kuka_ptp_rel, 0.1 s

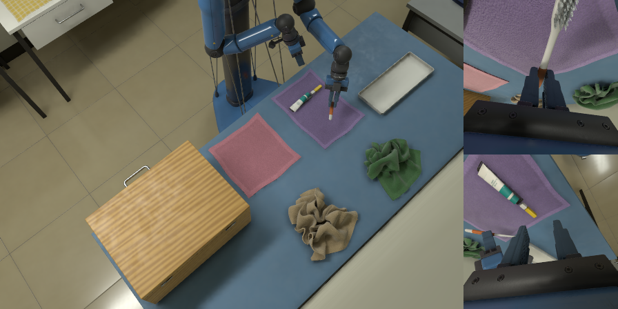R joints -48 -11 130 -3 -100 -12, 313 27 1002, 26 21 -94, -84 52 -12, 40. L joints -15 8 90 20 -72 -39, 542 15 910, 33 -42 -85, 79 61 0, 13. Torso joints 787. Base. Camera 1049 -875 2425, -37 23 -90, 65 76 -7

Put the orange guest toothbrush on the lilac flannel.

L: PTP_REL {A1 -0.21, A2 -1.28, A3 1.09, A4 1.37, A5 -1.10, A6 -3.47}
L: GRIP(9.6)
